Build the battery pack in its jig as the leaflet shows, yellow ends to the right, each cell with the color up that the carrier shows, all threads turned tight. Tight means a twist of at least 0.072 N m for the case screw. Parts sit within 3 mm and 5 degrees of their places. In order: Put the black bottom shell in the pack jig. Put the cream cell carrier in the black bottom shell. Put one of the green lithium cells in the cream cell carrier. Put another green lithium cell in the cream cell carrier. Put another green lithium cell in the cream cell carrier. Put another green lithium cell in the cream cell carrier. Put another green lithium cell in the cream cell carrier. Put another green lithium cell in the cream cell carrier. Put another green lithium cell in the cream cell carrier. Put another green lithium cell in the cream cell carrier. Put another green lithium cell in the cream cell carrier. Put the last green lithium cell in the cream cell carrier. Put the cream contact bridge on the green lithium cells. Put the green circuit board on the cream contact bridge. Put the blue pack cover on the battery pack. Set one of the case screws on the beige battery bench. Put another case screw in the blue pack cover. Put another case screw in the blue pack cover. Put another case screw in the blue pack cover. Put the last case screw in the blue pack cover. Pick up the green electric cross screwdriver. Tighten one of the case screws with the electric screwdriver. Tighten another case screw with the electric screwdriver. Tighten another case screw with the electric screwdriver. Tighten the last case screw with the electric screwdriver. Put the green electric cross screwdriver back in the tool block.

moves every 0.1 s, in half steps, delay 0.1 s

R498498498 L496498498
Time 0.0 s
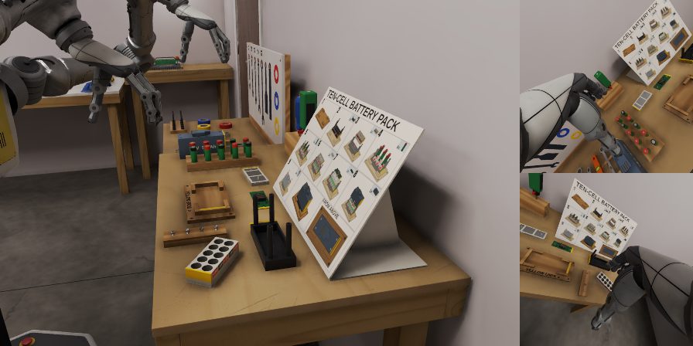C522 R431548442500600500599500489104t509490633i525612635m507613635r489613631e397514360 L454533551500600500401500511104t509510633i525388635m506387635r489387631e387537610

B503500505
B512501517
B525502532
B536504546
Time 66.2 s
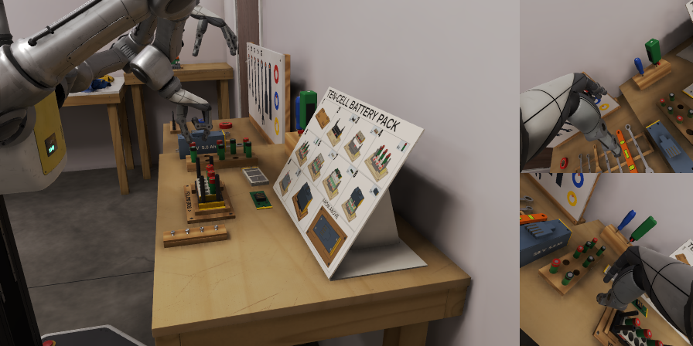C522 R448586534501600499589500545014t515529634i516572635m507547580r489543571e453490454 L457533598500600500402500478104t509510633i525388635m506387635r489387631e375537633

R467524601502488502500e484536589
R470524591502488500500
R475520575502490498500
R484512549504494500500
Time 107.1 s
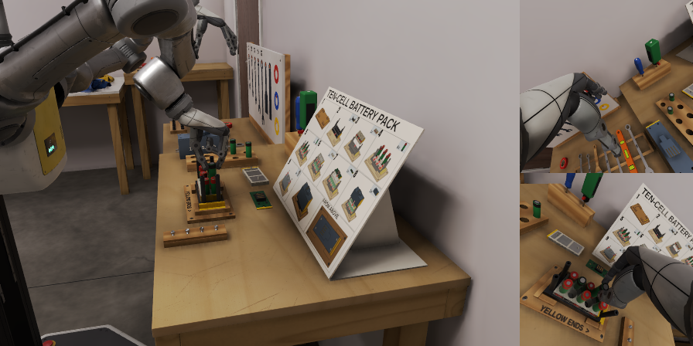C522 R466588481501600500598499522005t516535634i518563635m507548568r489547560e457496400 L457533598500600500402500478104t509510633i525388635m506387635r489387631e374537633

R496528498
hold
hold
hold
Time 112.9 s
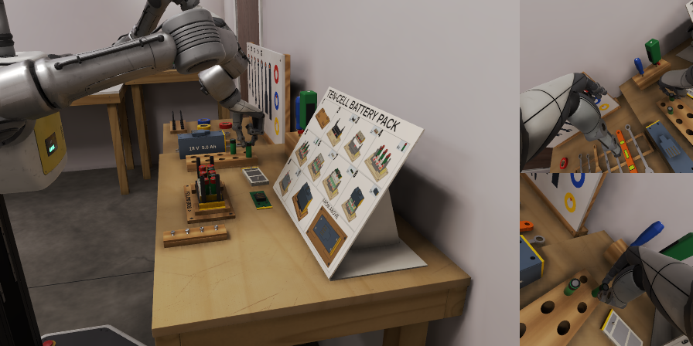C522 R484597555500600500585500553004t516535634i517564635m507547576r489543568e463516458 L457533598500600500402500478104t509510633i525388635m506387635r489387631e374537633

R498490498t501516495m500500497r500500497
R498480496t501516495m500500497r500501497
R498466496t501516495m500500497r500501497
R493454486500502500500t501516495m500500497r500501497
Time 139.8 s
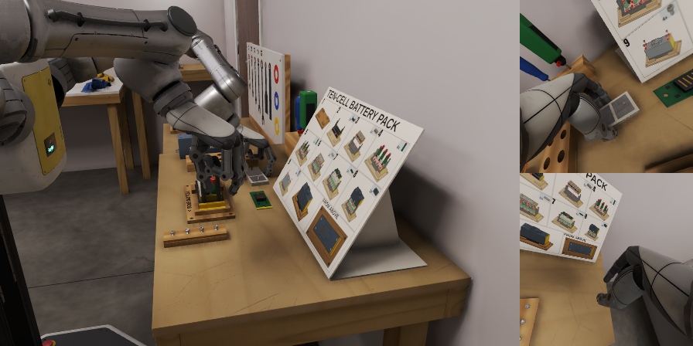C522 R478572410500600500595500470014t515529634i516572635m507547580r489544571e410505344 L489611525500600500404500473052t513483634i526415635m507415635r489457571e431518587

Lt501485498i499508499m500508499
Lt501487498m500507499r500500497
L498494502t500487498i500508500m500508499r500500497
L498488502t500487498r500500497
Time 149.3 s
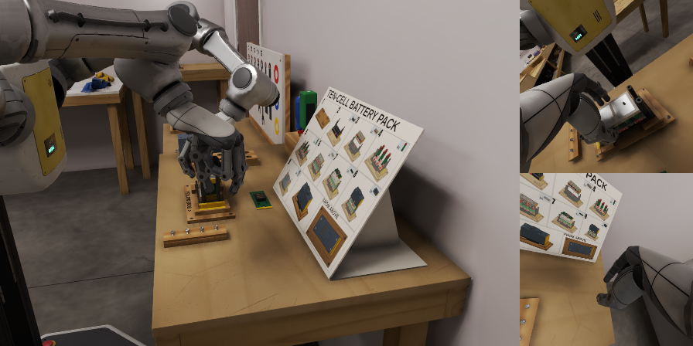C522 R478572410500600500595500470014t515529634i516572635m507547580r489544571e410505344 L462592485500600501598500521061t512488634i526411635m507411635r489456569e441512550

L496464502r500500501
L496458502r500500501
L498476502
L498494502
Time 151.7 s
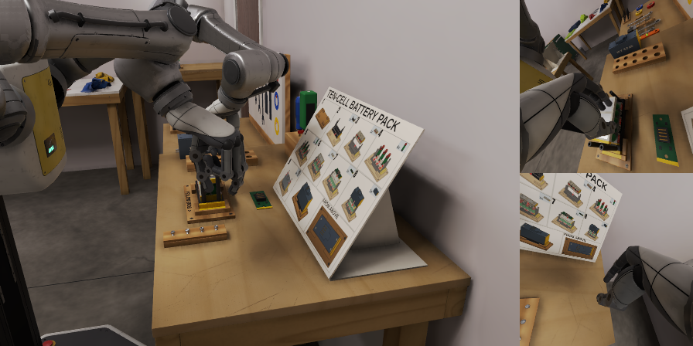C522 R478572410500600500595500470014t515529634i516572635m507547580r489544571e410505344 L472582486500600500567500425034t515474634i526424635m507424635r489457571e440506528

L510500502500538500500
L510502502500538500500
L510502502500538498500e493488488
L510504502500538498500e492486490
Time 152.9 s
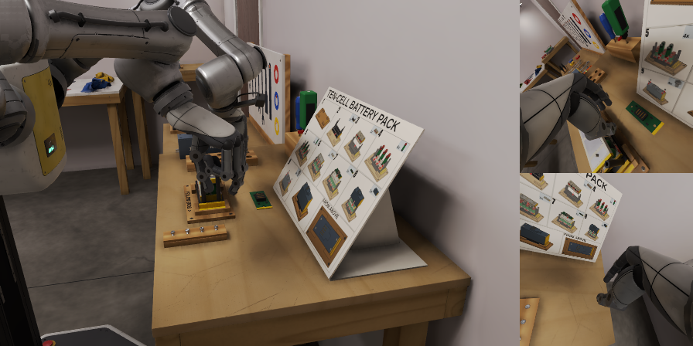C522 R478572410500600500595500470014t515529634i516572635m507547580r489544571e410505344 L481586487500600500485500401036t514475634i526423635m507423635r489457571e437499527

L512516503498538500500
L512516503500538498500
L510518502500538498500
L510518502500538500500
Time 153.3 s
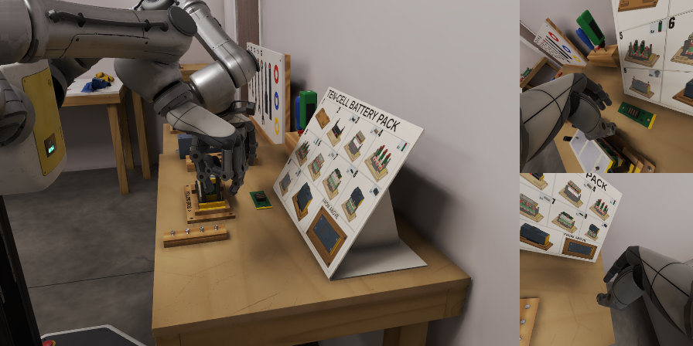C522 R478572410500600500595500470014t515529634i516572635m507547580r489544571e410505344 L484590487500600500458500409036t514475634i526423635m507423635r489457571e437498530

L510520502500538500500
L512520503500538500500
L512522503498538498500e501502516
L510522502498538498500
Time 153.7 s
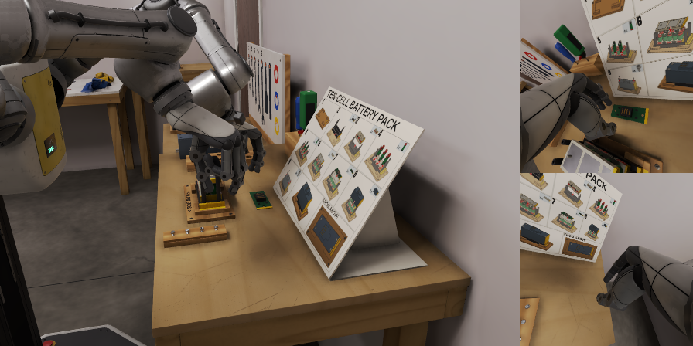C522 R478572410500600500595500470014t515529634i516572635m507547580r489544571e410505344 L487595487499600500434500424036t514475634i526423635m507423635r489457571e437499534

L510520502500540500500
L510520504500538500500
L510522504500538500500
L510522502498538500500
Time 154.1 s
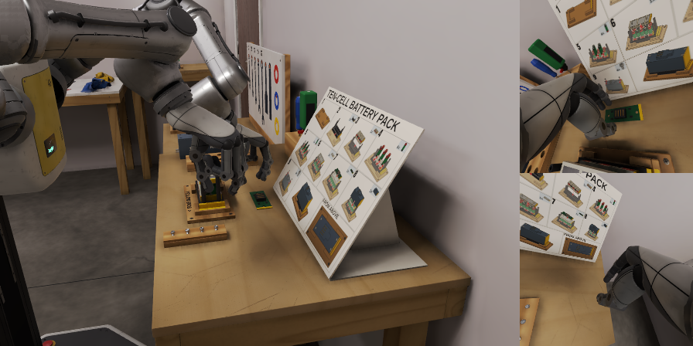C522 R478572410500600500595500470014t515529634i516572635m507547580r489544571e410505344 L490600487500600500416500446036t514475634i526423635m507423635r489457571e438500539

L512520503498538498500
L510520502500536498500
L508516502500532500500
L506512502498524500500
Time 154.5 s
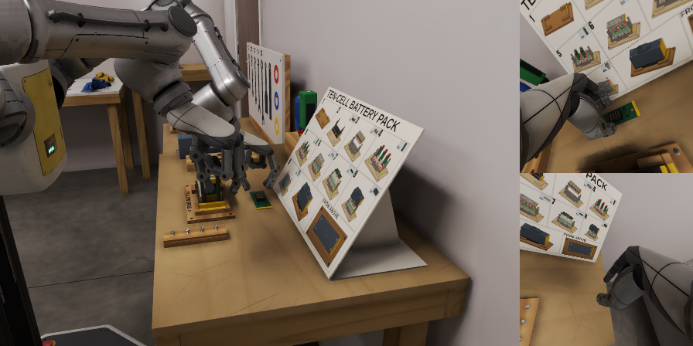C522 R478572410500600500595500470014t515529634i516572635m507547580r489544571e410505344 L492605487500600501404500470036t514475634i526423635m507423635r489457571e439502544

L502506502498514500500
L500502502
L498498502
hold
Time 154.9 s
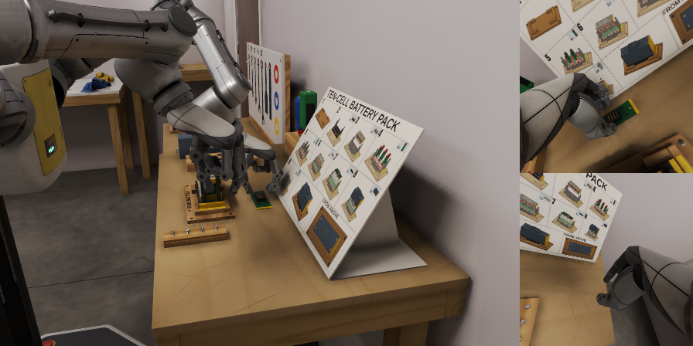C522 R478572410500600500595500470014t515529634i516572635m507547580r489544571e410505344 L493606488500600500402500479036t514475634i526423635m507423635r489457571e439503546

hold
hold
L498512502t500498500i500502500m500502500
L500526502t500496500m500501500r500500499
L500526502500502498500t500499500i500501500r500500499
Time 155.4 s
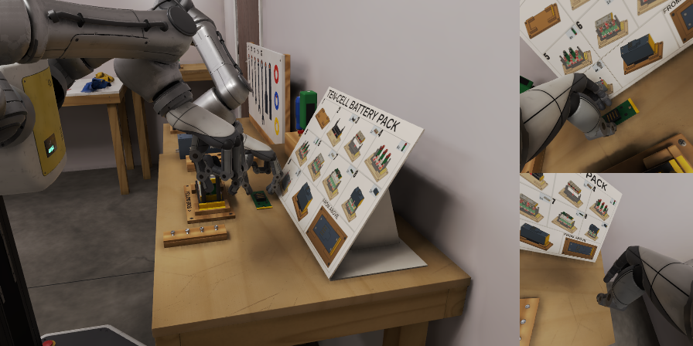C522 R478572410500600500595500470014t515529634i516572635m507547580r489544571e410505344 L493608488500600500402500479035t514475634i526424635m507424635r489457571e439504546

L498516502t500499500r500500499
Lt500495499i500503500m500503500r500500499
Lt500501500i500499500m500499500r500500501
Lt500497500i500502500m500501500r500499500
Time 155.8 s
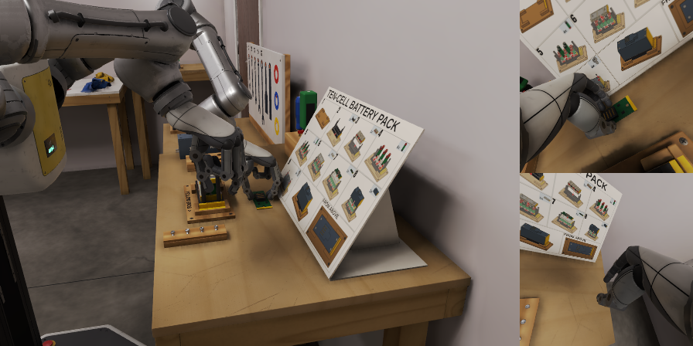C522 R478572410500600500595500470014t515529634i516572635m507547580r489544571e410505344 L494611488500600500402500480030t515471634i526425635m507425635r489457570e440506545

Lt500493499i499504499m500503499r500500497
Lt500491498i499505499m500505499
Lt501484496i499508498m500508498r500500497
Lt501480494i499510498m500511497r500500497
L498496502t501481494r500500497
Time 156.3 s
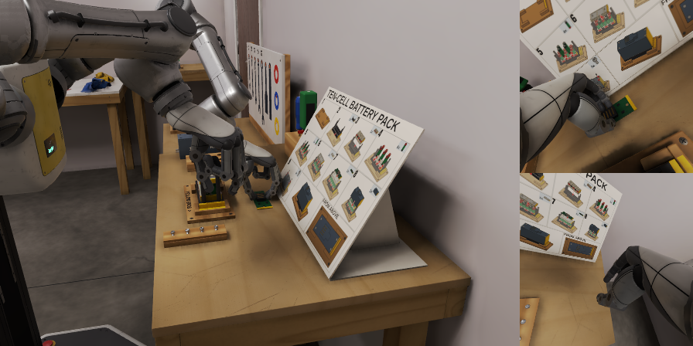C522 R478572410500600500595500470014t515529634i516572635m507547580r489544571e410505344 L494611488500600500402500480023t516467633i525429634m507427635r489456567e440506545

L498490500t501481494r500500497
L498476500t501481493m499510496r500499497
L496462502t501481493r500499497
L484444501t501481493r500499497
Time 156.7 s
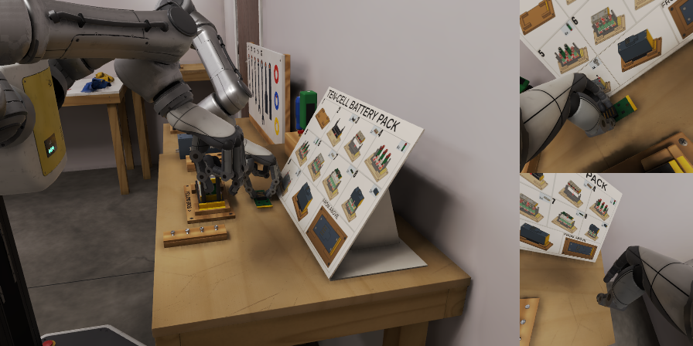C522 R479572410500600500595500470014t515529634i516572635m507547580r489544571e410505344 L494608488501600500402501480022t516466633i525429635m507427635r489456563e439503546

L472432501t501480494i499511497m500510497r500499498
L464434498t501480494e478450507
L460446498t502480493i499511497r500498499
L450446498t502479493m499510497
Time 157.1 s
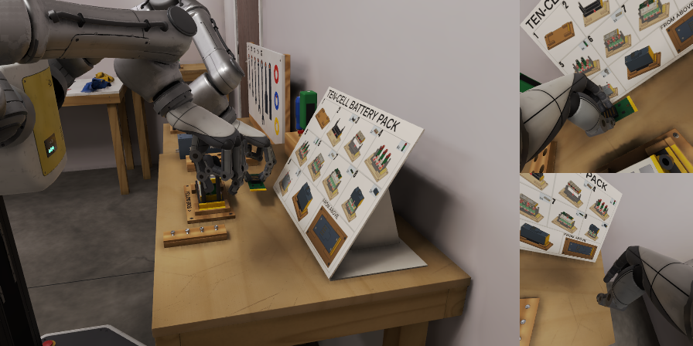C522 R478572410500600500595500470014t515529634i516572635m507547580r489544571e410505344 L488596487501600500402501480019t516465633i525430635m507430635r489454561e434493548

L438444497500498502500t502479493
L424444497t502479492
L414450496t502479492
L422466497t502479492
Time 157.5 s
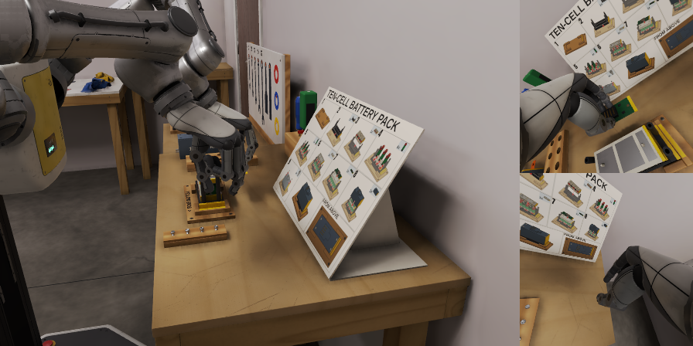C522 R479572410500600500595500470014t515529634i516572635m507547580r489544571e410505344 L477586487501600500402500479019t516465633i525431635m506430635r489453560e429485549

L438486497t502479492m500510496e482476491
L454510498t502479492
L466524498t502479492
L480520501t502479492
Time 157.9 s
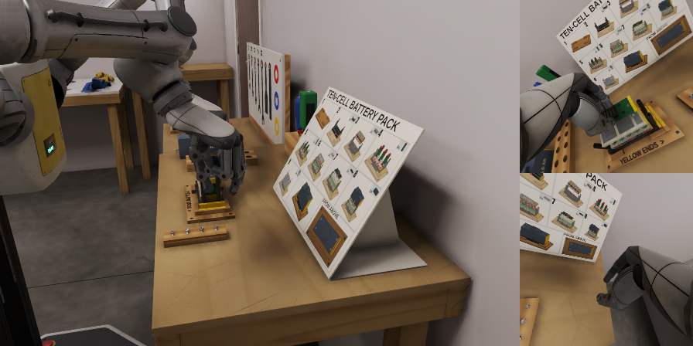C522 R478572410500600500595500470014t515529634i516572635m507547580r489544571e410505344 L463583486501600500402500479019t516465633i525430635m507430635r489453560e425480547

L492508502t502479492
Lt502479492
Lt502479492
L498500502t502479492
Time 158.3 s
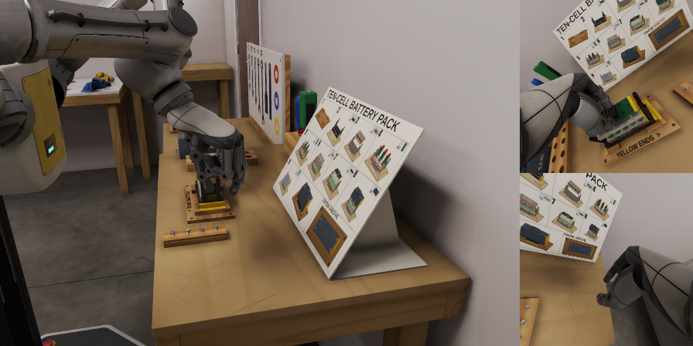C522 R478572410500600500595500470014t515529634i516572635m507547580r489544571e410505344 L462585486500600500402500479019t516465633i525430635m507430635r489453560e426480547

L498508504500496500500t502479493
L496516506498494500500t502479493
L496518506t502479492
L498516504500498498500t502479492
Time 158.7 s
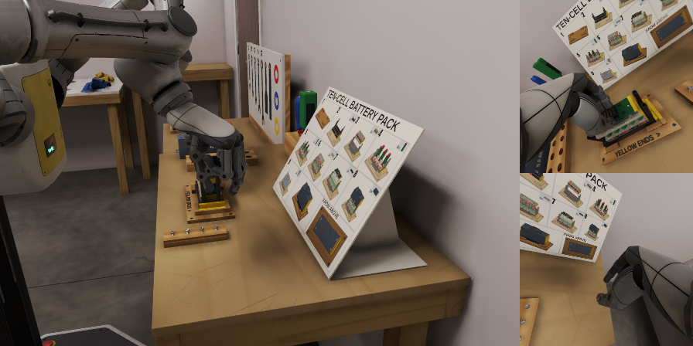C522 R478572410500600500595500470014t515529634i516572635m507547580r489544571e410505344 L462588486500600499403500476019t516465633i525431635m507430635r489453560e427482546

L498510502t502479492
Lt502479492
Lt502478492m500509497
Lt502478492
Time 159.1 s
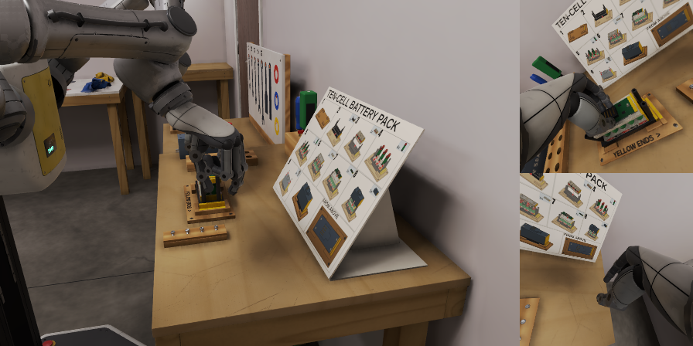C522 R478572410500600500595500470014t515529634i516572635m507547580r489544571e410505344 L462589486501600500403501476019t516465633i525431635m507430635r489453560e428482545

Lt502484495i499508498m500507498
Lt500494498i500503499m500502499
Lt500501500i500499500m499500500
Lm500499500
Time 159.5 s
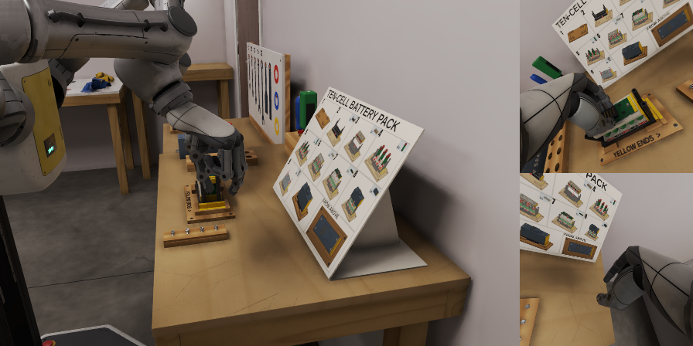C522 R478572410500600500595500470014t515529634i516572635m507547580r489544571e410505344 L462589486501600500403501476021t516467633i526430635m507429635r489453560e428482545

Lt500501500i500499500m500499500
Li500498500m500498500
Lt500502499i500496500m500496500
Lt500503499i500495500m500496500
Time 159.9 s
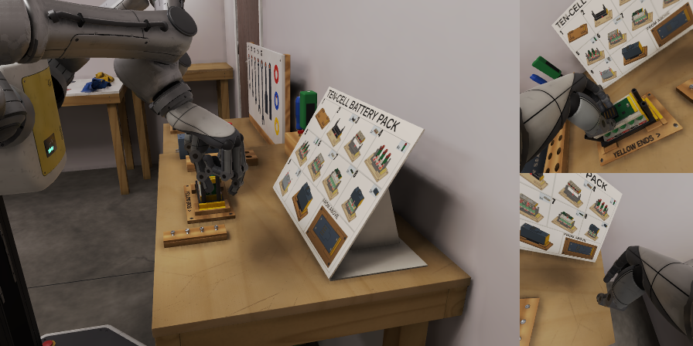C522 R478572410500600500595500470014t515529634i516572635m507547580r489544571e410505344 L462589486501600500403501476023t516468634i526429635m507428634r489453560e428482545

Lt500502500i500497500m500496501
Li500501500m500496501
L498496502
L498476502
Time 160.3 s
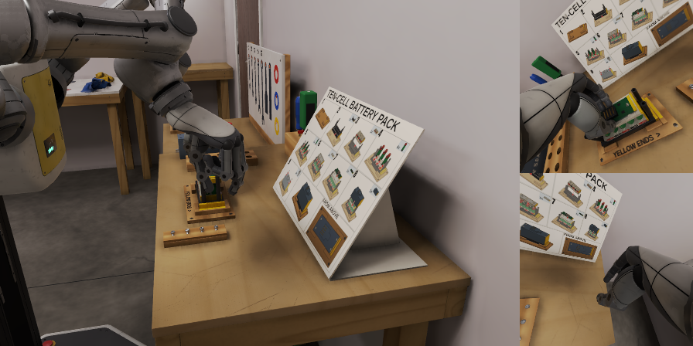C522 R478572410500600500595500470014t515529634i516572635m507547580r489544571e410505344 L462589486501600500403501476028t515470633i526427635m507425634r489453560e428482545

L498458502
L496464502t500502500i500499500m500502500r500502505
hold
Lt500503501i500498501r500501506
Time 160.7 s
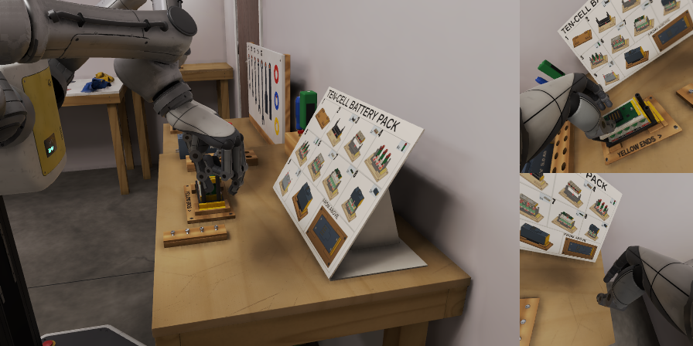C522 R478572411500600500595500470014t515529634i516572635m507547580r489544571e410505344 L461584486501600500403501476029t515471633i526427635m507424635r489454563e425479547

Lr500501506
Lr500501505
Lr500502504
L495494514500494500500t499504500i500497500m500496501r500501502
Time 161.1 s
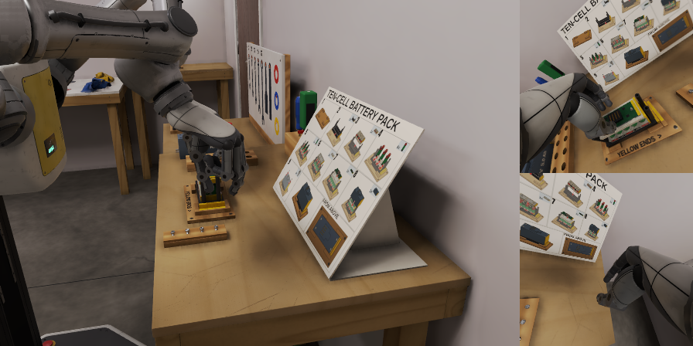C522 R479572410500600500595500470014t515529634i516572635m507547580r489544571e410505344 L462584486501600500403500476032t515473634i526425636m507425635r489456570e425479547

L492488534500484500500t499507500i500493500m500493501
L488482554500474500500t498510500i500490500m500490501e483482525
L485476569500468500500t498511500i500489500m500489500e477478533
L483472577500464500500t498511500i500489500m500489500e474478539
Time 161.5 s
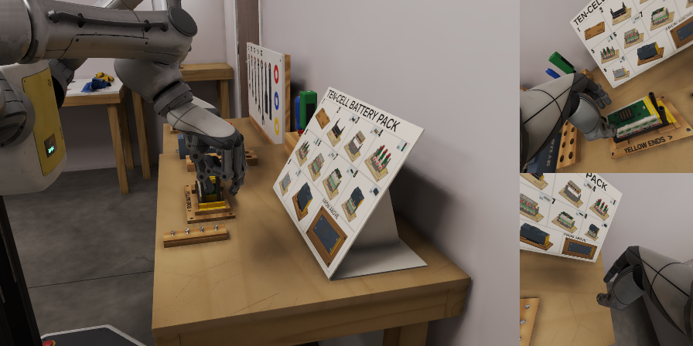C522 R479572410500600500595500470014t515529634i516572635m507547580r489544571e410505344 L460581494501600499407500463048t513481634i526417636m507417636r489457571e423477551

L482472581500462500500t498511500i500489500m500489500e476482543
L482474581500462500500t499509500i500491500m500491500e476484543
L482476581502460502500e474486543
L482476581502460502500e474490541
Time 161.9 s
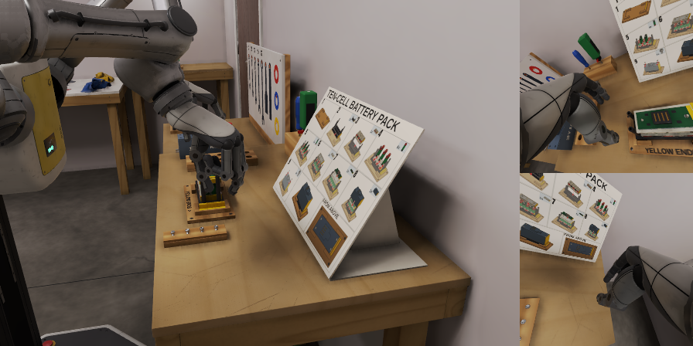C522 R478572410500600500595500470014t515529634i516572635m507547580r489544571e410505344 L457576511501600499420500440073t511493634i526405636m507404636r489457571e417473560

L482482581502462500500e476494543
L482486581502462500500e478496541
L482492581502462502500e480500541
L484498581502462500500e482504539
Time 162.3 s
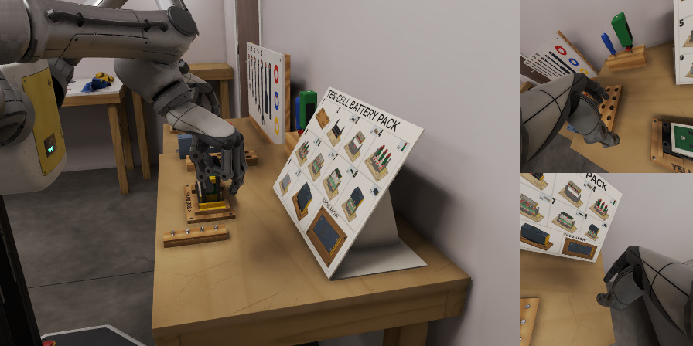C522 R478572410500600500595500470014t515529634i516572635m507547580r489544571e410505344 L453573529500600500443500418076t511495634i526403636m507403636r489457571e410471572

L484506581502460500500e486508539
L482512581502460500500e488512540
L482516581500462502500e490516540
L482522581500462502500
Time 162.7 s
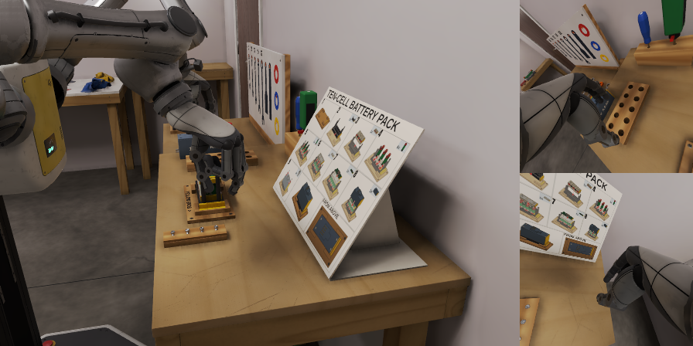C522 R478572410500600500595500470014t515529634i516572635m507547580r489544571e410505344 L451574544501600500465500406076t511495634i526403636m507403636r489457571e408472578

L482528581502462500500
L482532581502462500500
L484532579500462500500e496540552
L484532579500462500500e493548560
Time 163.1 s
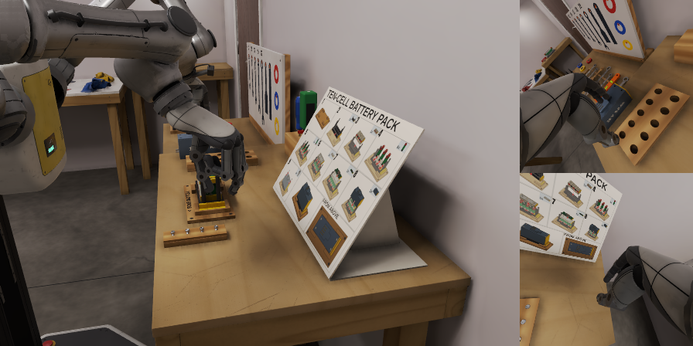C522 R478572410500600500595500470014t515529634i516572635m507547580r489544571e410505344 L448580561500600500492500400076t511495634i526403636m507403636r489457571e405477588

L482534581502462500500e491548558
L483530573502466500500e490548554
L485524559500472500500e488542546
L490516540500482500500e493528528
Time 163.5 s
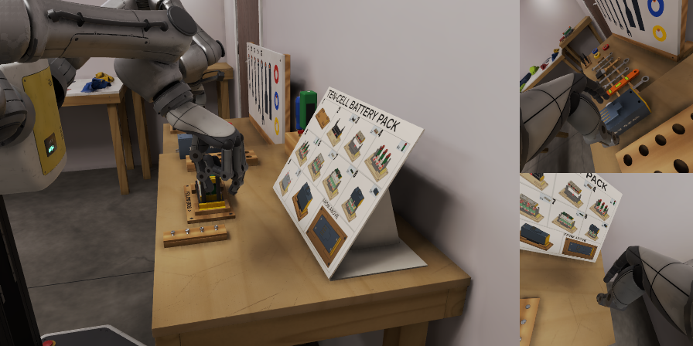C522 R478572411500600500595500470014t515529634i516572635m507547580r489544571e410505344 L445587576500600500517500402076t511495634i526403636m507403636r489457571e403486600

L495506518
L498500504502498500500
L498498498
hold
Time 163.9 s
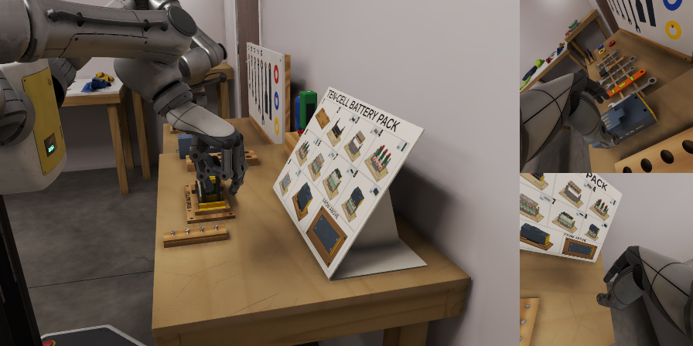C522 R478572410500600500595500470014t515529634i516572635m507547580r489544571e410505344 L444589580500600500523500403076t511495634i526403636m507403636r489457571e401489604

L496510500
L496532502
L496546502
L498548502
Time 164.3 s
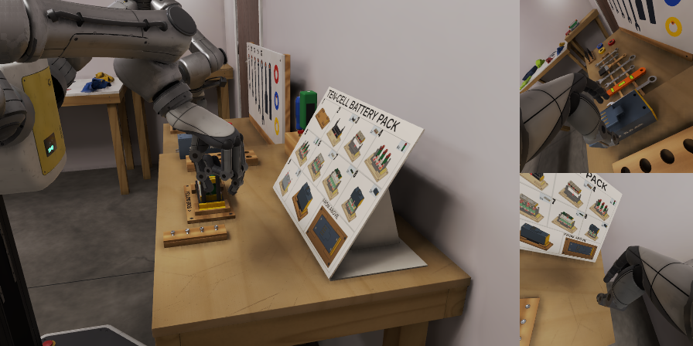C522 R478572411500600500595500470014t515529634i516572635m507547580r489544571e410505344 L444594580499600500523500403076t511495634i526403636m507403636r489457571e404492604

L498538502
L498526500
L498512500
hold
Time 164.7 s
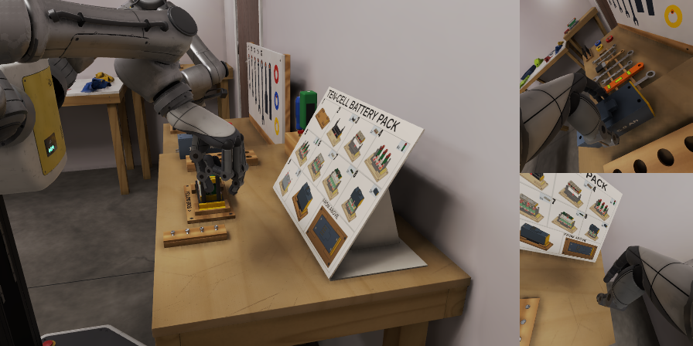C522 R478572411500600500595500470014t515529634i516572635m507547580r489544571e410505344 L444600580499600500523500403076t511495634i526403636m507403636r489457571e407496603

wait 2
Lt500499500i500502500m500503500
Lt501496500i500505500m500507500
Lt501492500i500509500m500510500
Lt502491500i500511500m500511500
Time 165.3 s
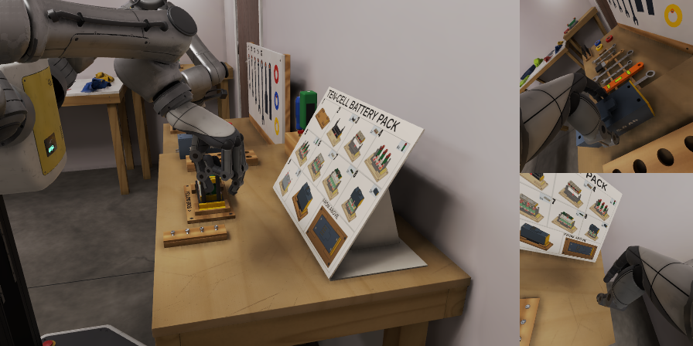C522 R478572411500600500595500470014t515529634i516572635m507547580r489544571e410505344 L444601580500600500523500403070t511493634i526407636m507407636r489457571e407496603

Lt502491500i500504500m500505500
Lt500498500i500504500m500504500
Lt500496500i500503500m500504499
Lt501484498i499510499m500510498r500500498
Lt502471494i499515497m500515495r500500497
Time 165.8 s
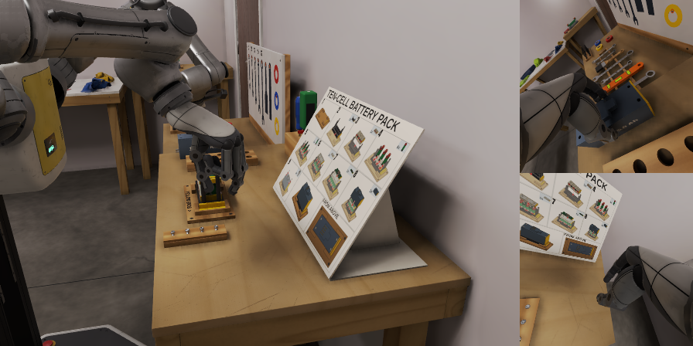C522 R478572411500600500595500470014t515529634i516572635m507547580r489544571e410505344 L444601580500600500523500403056t512487634i526415636m507415636r489457571e407496603

Lt502471494r500500497
L498496500t502473495i499514498m499515496r500500497
L498490500t501477496i499512498m499512497r500500497
L498482500t501481497i499510499m499511498r500500497
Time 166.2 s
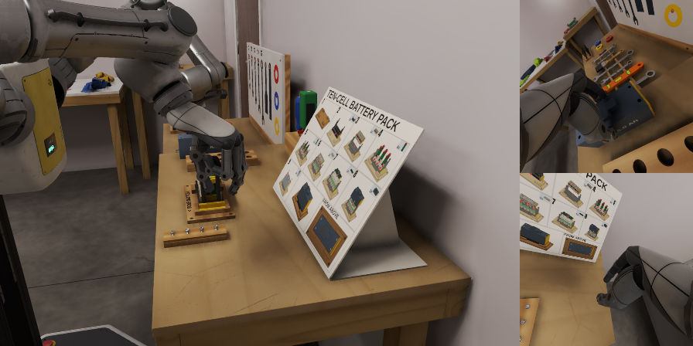C522 R478572411500600500595500470014t515529634i516572635m507547580r489544571e410505344 L444600580500600500523500403053t513486634i526416635m507416635r489457567e407496603

L498472498500502500500t501484498i499508499m500509498r500500497
L501462484500510500500t501486499m500508499r500499497
L506452462500520500500t501487499i499506500m500507499r500499497
L509448440500528500500t501487499e506464466
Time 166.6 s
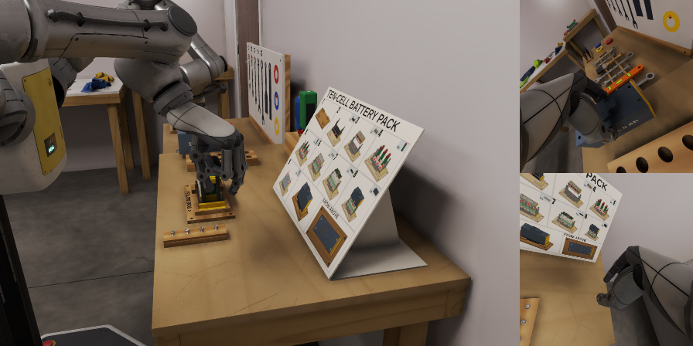C522 R478572411500600500595500470014t515529634i516572635m507547580r489544571e410505344 L444595578500600500520500402054t512487634i526416635m507416635r489456564e405493603

L513446427500534500500t501487499r500499498e512460456
L514448421500538500500t501488499m499506499e512462456
L514446421498540500500t501489499i500505499r500499499e510466458
L512448420498540500500t501489499r500498499e508468458
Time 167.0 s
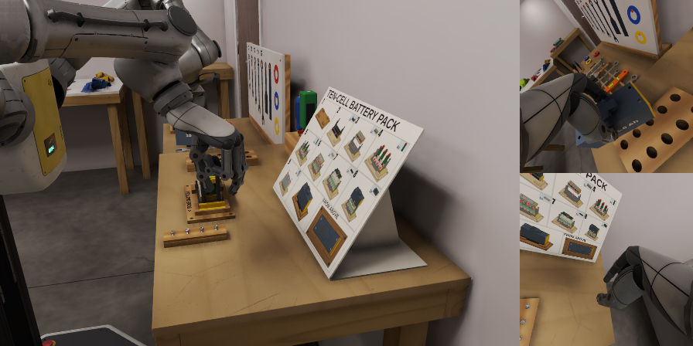C522 R478572410500600500595500470014t515529634i516572635m507547580r489544571e410505344 L447583562500600501493501400055t512487634i526416636m507416636r489455561e407483593

L513450423500538500500t501489499
L513452423500538500500t501489499
L513458423498538500500t501487499
L513464423498538500500t501486498i499506499m500507498
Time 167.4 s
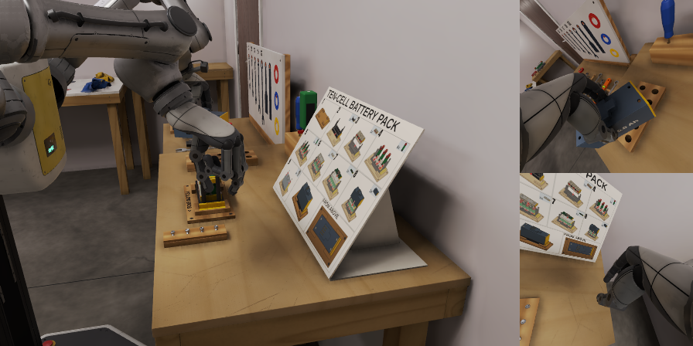C522 R478572410500600500595500470014t515529634i516572635m507547580r489544571e410505344 L451573545499600501466501406055t512487634i526416636m507416636r489453560e409477584

L513470423498538500500t501486498e510482458
L513476423498538500500t501487499
L511482422498538500500t501487499
L511488422498540498500t501487499
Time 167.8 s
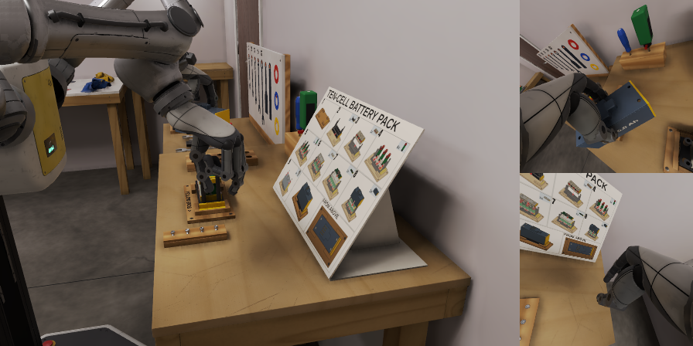C522 R478572410500600500595500470014t515529634i516572635m507547580r489544571e410505344 L454568531499600501444500417054t512487634i526416635m507416635r489453560e410474578

L513494423498540498500t501486499
L513498423498538500500t501485499e522502459
L513502423498538500500t501485499e524504457
L513504423498538500500t501486499
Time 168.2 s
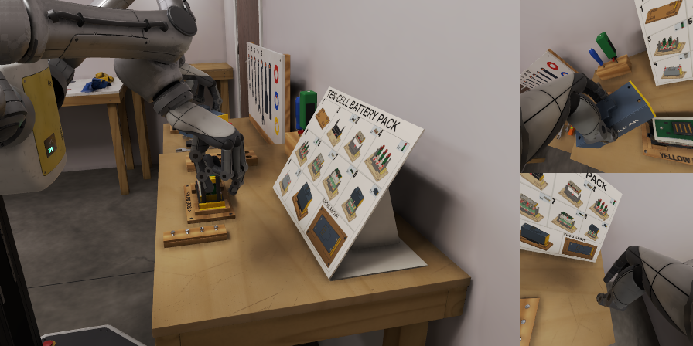C522 R478572411500600500595500470014t515529634i516572635m507547580r489544571e410505344 L457567512499600501421500439054t512487634i526416635m507416635r489453560e416474567

L513506425498538498500t501486499
L513510425498538498500t501486499
L513514423498538500500t501486499
L511522432498534500500t501486499
